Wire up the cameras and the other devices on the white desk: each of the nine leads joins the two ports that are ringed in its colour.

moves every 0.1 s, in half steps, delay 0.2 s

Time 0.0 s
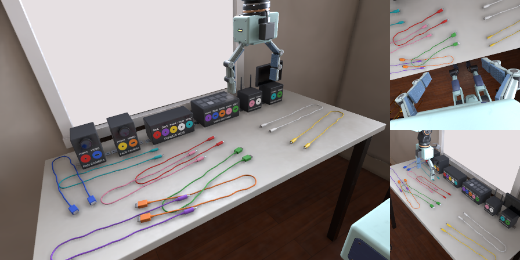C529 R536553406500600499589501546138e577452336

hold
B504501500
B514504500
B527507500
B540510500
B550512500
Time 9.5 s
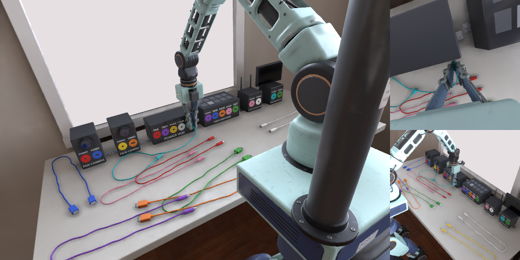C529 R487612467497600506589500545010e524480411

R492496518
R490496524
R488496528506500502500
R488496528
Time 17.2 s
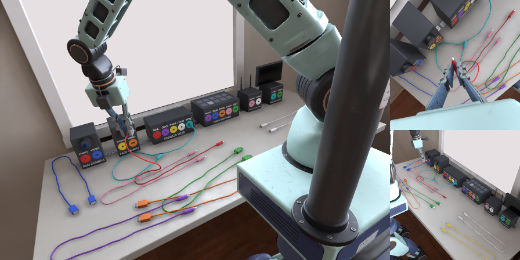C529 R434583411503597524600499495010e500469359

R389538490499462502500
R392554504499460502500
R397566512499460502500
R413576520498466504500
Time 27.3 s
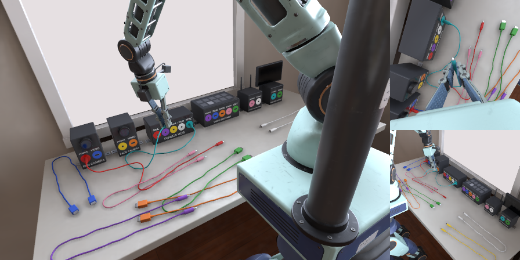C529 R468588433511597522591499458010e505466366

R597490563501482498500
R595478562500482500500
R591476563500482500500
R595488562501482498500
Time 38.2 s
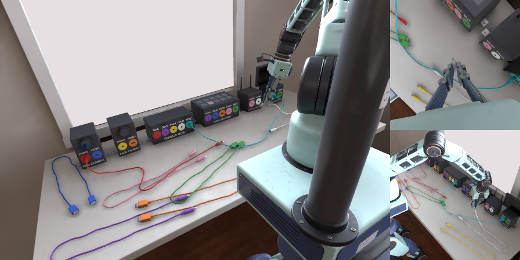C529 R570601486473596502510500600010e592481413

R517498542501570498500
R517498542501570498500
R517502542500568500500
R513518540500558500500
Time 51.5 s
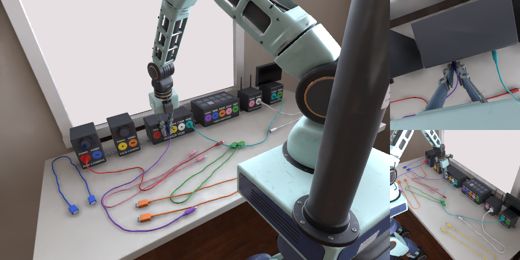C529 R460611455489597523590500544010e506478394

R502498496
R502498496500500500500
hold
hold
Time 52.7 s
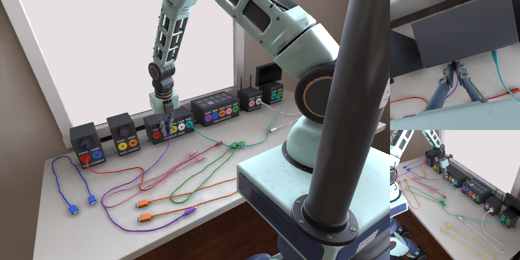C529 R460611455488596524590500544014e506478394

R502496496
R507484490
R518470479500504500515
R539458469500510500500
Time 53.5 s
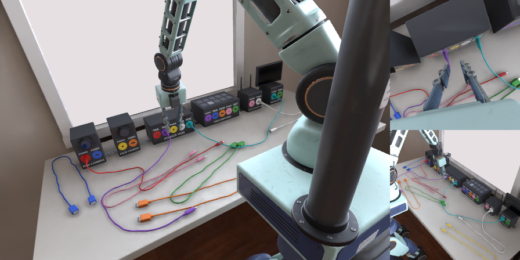C529 R472602448491596525595501533034e511469386

R623502492501554498500
R621500491500554500500
R621502491498554499500
R621506491499554497500
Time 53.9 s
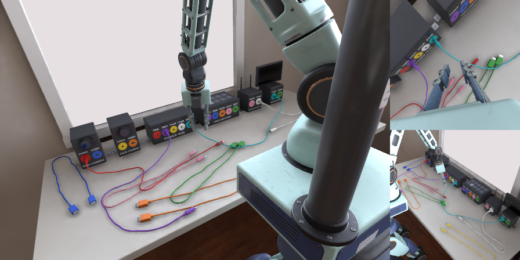C529 R499603446501596526600501492034e515464381

R617512491499552497500
R605518493499546497500
R587524494499538497500
R563528494501530498500
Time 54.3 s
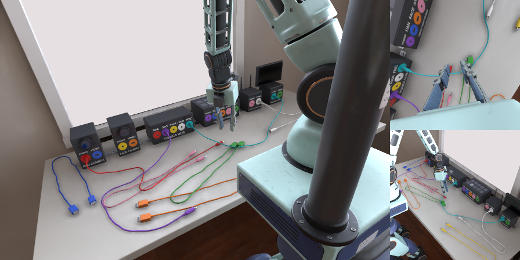C529 R524605444511597523589501454034e519462381

R543528497500520500500
R520522498500508500500
R506514501
R500508500
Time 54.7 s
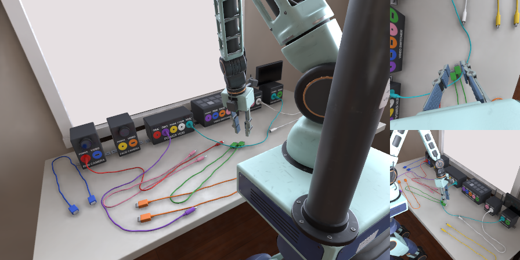C529 R537610443516597520578500437034e520465388

R500504500
hold
hold
hold
R499510502498498499492
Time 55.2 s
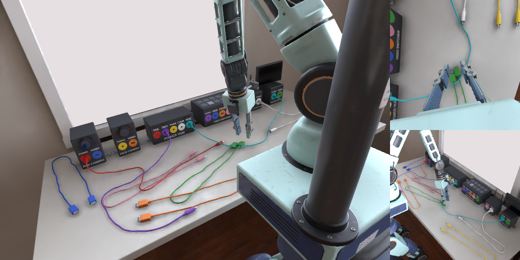C529 R537612443516597520578500437034e519466390

R498522504498496499500
R498534504498496499500
R497538501500496500500
R497530501
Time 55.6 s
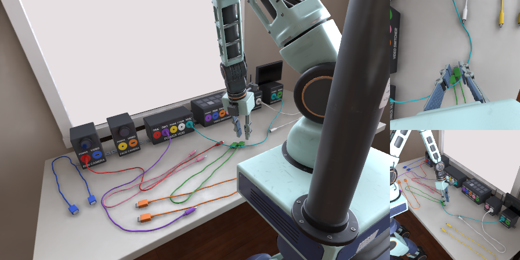C529 R537615443516597520579499439026e519467392

R501518498
R494508493
R490502487
R486500481
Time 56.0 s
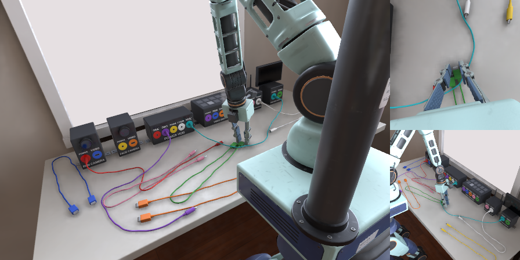C529 R537621443516597520580499440026e517472397

R485500478
R488500482
R492500488
R494500493
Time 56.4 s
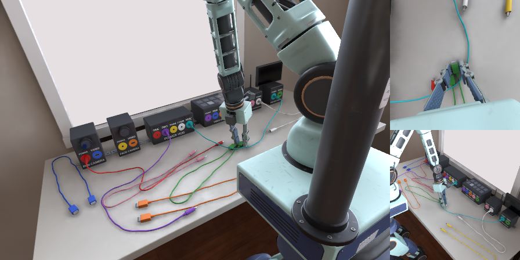C529 R534621439516597520580500440026e515471395

hold
hold
hold
R497502497
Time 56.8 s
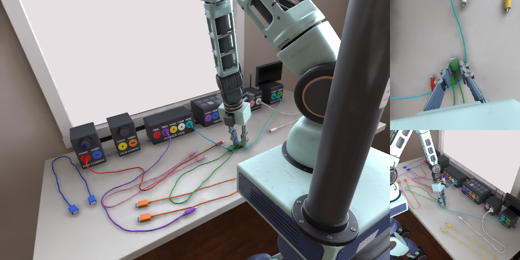C529 R533621438516597520580499440026e514471394

R493504495498500499474
hold
hold
hold
hold
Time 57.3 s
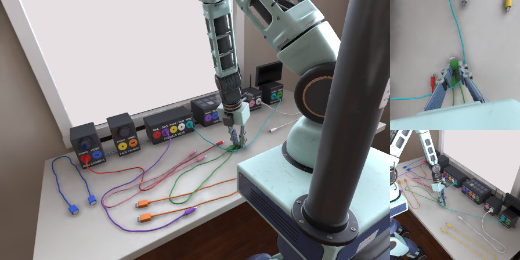C529 R532621438516597520580499440019e513472393

hold
hold
hold
hold
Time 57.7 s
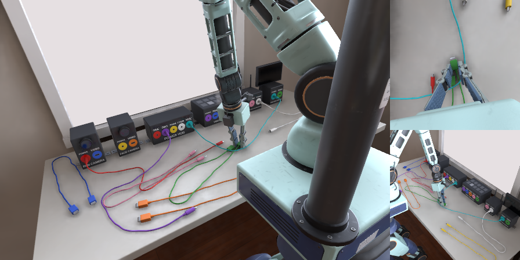C529 R532621438516597520580499440019e513472393

R509500508
R520498524
R532496542
R538488549
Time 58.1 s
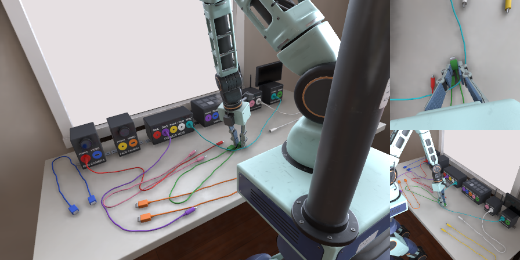C529 R533621439516597520580499440019e514472394

R533464545
R526436535502498501500
R532414538503490499500
R544406549501480498500
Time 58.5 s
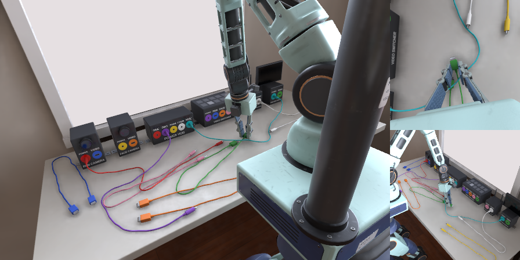C529 R540616449516597519580499440019e521470398

R561424565498470499500
R575446580500462500500
R582472587500458500500
R583490590502456501500
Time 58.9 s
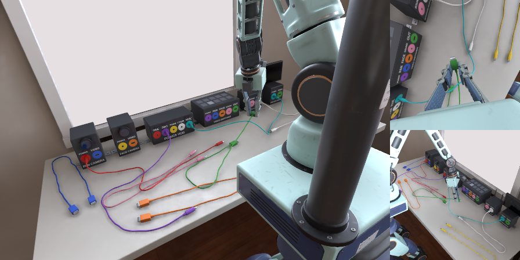C529 R551598461512597522590499456019e535460392

R581500589502456501500
R582500587502458501500
R583504586502460501500
R586508584502462501500
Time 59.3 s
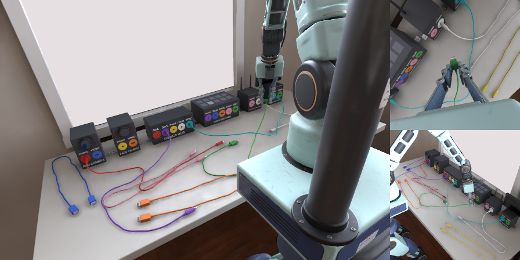C529 R570595480504597524599499487019e555463402

R588510585503462499500
R589512586503462499500
R593516588500464500500
R592518589500464500500
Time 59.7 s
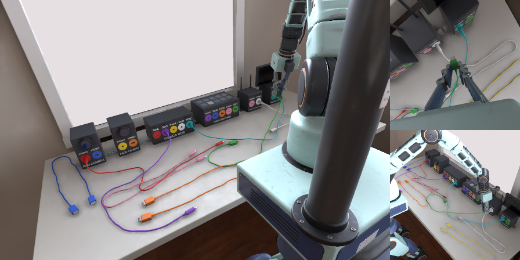C529 R588597499496597524599500517019e575473413

R575526580503470499500
R555538569505476498500
R526548552504486500500
R503552534503496499500
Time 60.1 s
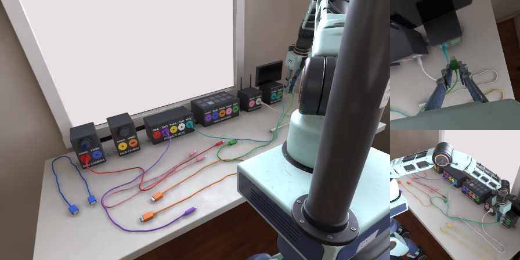C529 R606602517489597522591501541019e590495424

R488534523
R488512519
R493502510
R498500506
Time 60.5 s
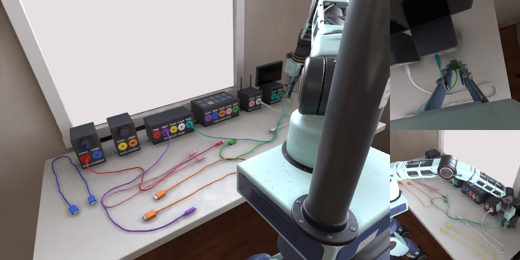C529 R607611524488597523590500545019e592510430

hold
hold
hold
hold
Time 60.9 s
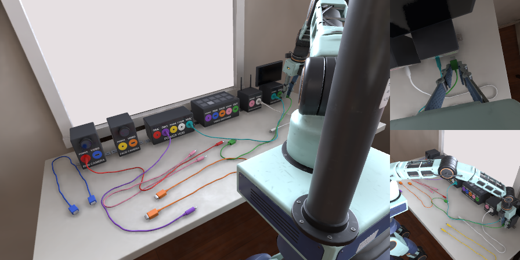C529 R607611525489597523590500544019e592512431

R498500506
R495498511502500501500
R495500511
R496500509
R494500508
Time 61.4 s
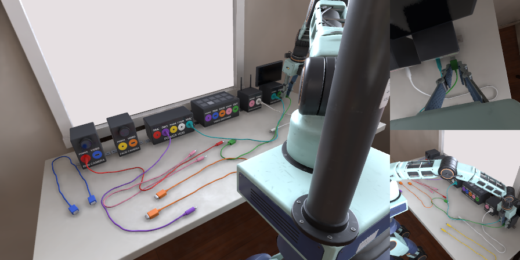C529 R606611526488597523590500544019e591512431

R493498510502500501500
R492496514
R490496519504500502500
R487494525506500502500
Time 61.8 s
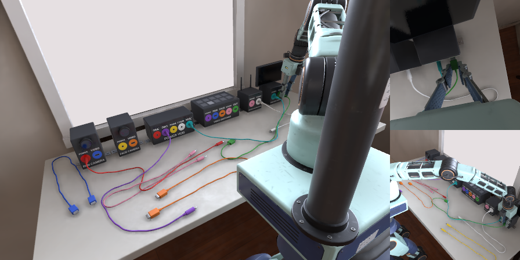C529 R605611528488597523590500544019e591515432

R486494529
R486494529
hold
R494496515506500501500
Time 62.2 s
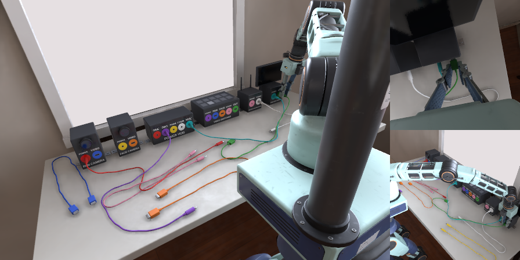C529 R605611528488597522589501545019e590518433

R498496506504500500500
R499498502
R501498498
hold
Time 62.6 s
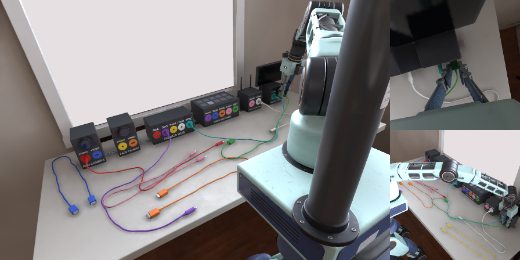C529 R604611529489597523589500545019e590517433

hold
R500498500499500502510
R500498500500500500508
R501498498500500500500
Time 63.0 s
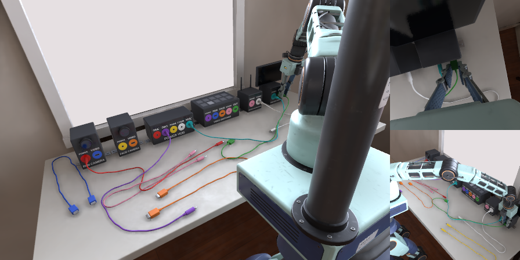C529 R604611529488596524589500545019e590516432

hold
R501500498
R503490493
R506476485500502500507
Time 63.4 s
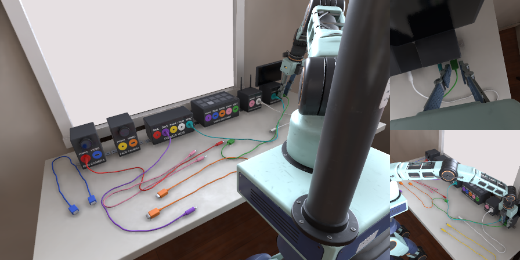C529 R605611529488596523589500545027e590516432

R500462465500506500500
R487454444500512500500
R457468427500524500500
R427492421500534500500
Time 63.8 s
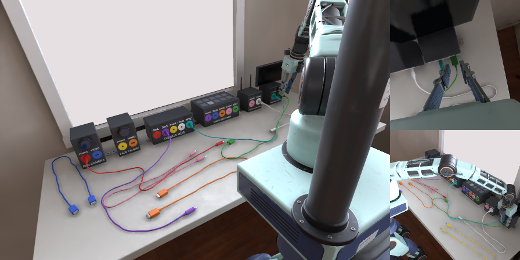C529 R605607525488596524590500543034e591507429

R411506418497538501500
R410506416497538501500
R414502417497538501500
R413502419497538501500
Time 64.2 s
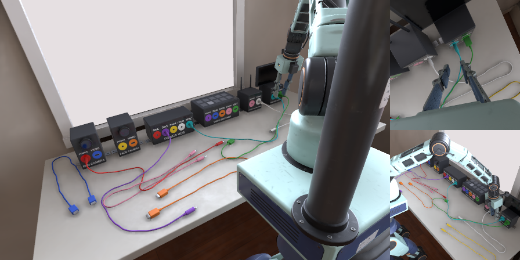C529 R591603509494596527598500521034e581484420

R413502419497538501500
R411502418498538499500
R413500419498538499500
R411500418497538501500
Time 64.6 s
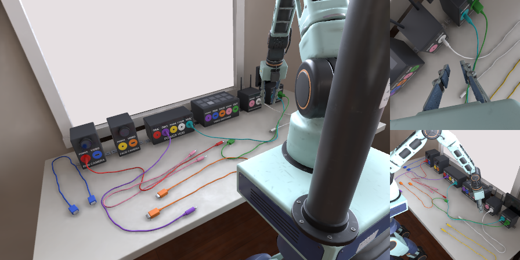C529 R572603491502596527600501491034e562471413

R413502419497538501500
R411506418497538501500
R411510418498538499500
R414514422498538499500
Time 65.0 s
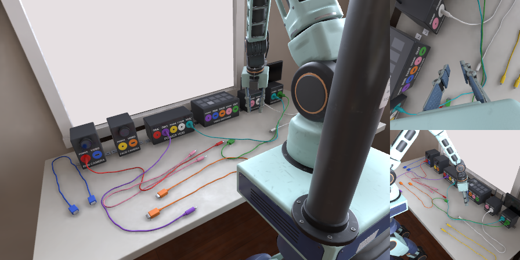C529 R553603473509596525593501463034e539466403

R420518429498534499500
R430520435498530499500
R447522451500524500500
R463524465499516502500
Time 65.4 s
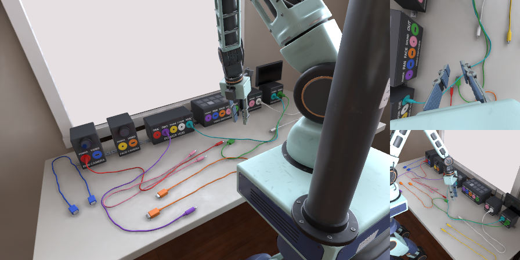C529 R534606456516596521579500439034e518467391

R480520481499508502500
R492516494
R498510499
R499504502
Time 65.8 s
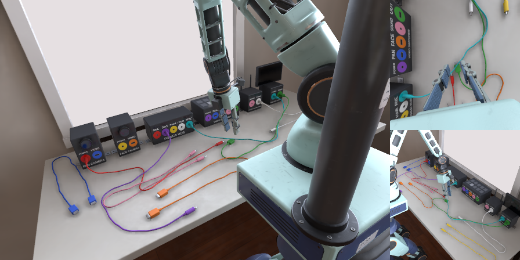C529 R526610448519596519570500429034e509470386

R500502500
hold
hold
hold
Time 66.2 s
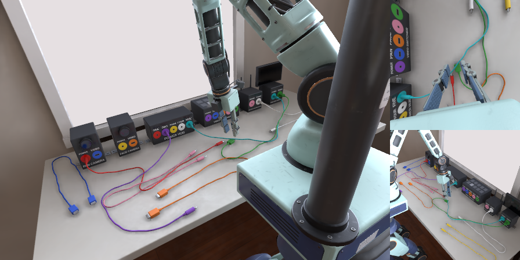C529 R525612448518597518570500429034e509471387

R493502491498500499492
R482508477
R469514461
R461518449
